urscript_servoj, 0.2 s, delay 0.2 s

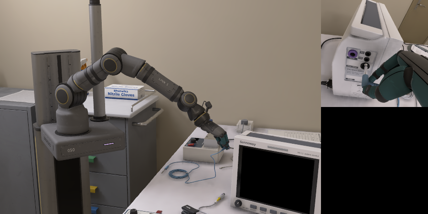R joints -33 49 17 77 -56 17 90, 504 450 203, -5 43 -90, 99 12 0, 1, tips 13 30 104, 13 50 106, 5 37 56. Torso joints 596. Camera 1774 -449 739, -87 43 -24, 45 89 -1
servoj([-0.5793, 0.8585, 0.2933, 1.3426, -0.9785, 0.2982, 1.5728])
rq_move(250)
set_thumb([0.013, 0.030, 0.104])
set_index([0.013, 0.050, 0.106])
set_middle([0.005, 0.037, 0.056])
set_torso([0.596])

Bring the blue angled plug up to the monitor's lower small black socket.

servoj([-0.5651, 0.9175, 0.3349, 1.2426, -0.9466, 0.3634, 1.5177])
rq_move(254)
set_thumb([0.013, 0.035, 0.102])
set_index([0.014, 0.045, 0.104])
